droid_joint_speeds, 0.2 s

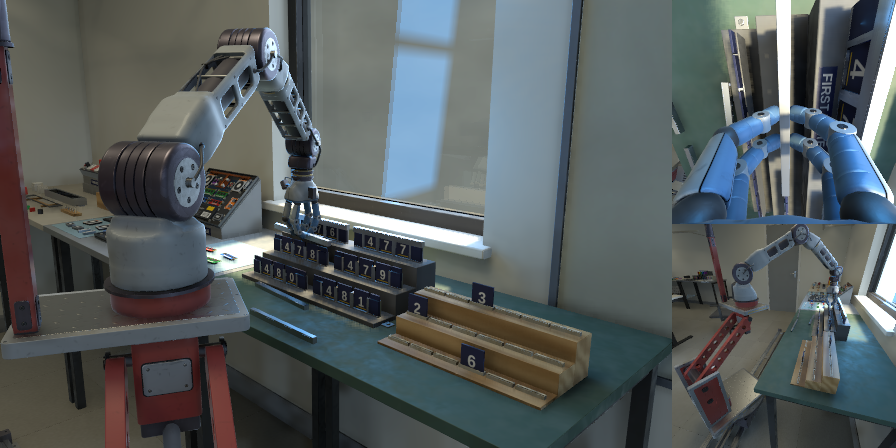R joints 35 54 75 3 50 27, 791 -383 140, 4 2 -100, 44 -90 0, 5, tips 19 -9 146, 18 12 146, -18 11 146, -18 -10 146. Torso joints 522. Base. Camera -746 -1 516, 93 -29 -22, -30 -95 0

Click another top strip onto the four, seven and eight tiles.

[0.00, 0.02, -0.01, 0.00, -0.01, 0.00, 1.00, 0.000, 0.000, 0.000, 0.000, 0.000, 0.000, 0.000, 0.000, 0.000, 0.000, 0.000, 0.000, 0.000, 0.000, 0.000, 0.00]
